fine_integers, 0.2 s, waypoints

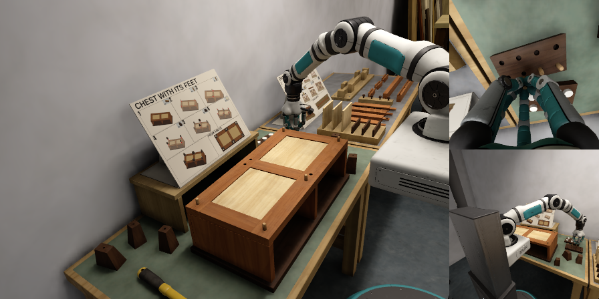R 682 -315 816, 0 0 -100, 91 42 0, 4, tips 0 -10 147, 11 -4 147, 6 9 147, -6 8 147, -8 -3 148. Base. Camera -43 878 1457, 63 -63 -46, -74 -66 -11
68215,-31519,81613,-16874,-26455,-17,449,0,-963,14661,1058,-351,14683,646,893,14744,-597,812,14652,-845,-304,14771,0,0,0

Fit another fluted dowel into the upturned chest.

67674,-30838,84569,-16285,-26803,-16,0,0,123,14036,-490,153,13725,-350,-600,13653,295,-388,13751,935,219,13571,-1,-1,-1
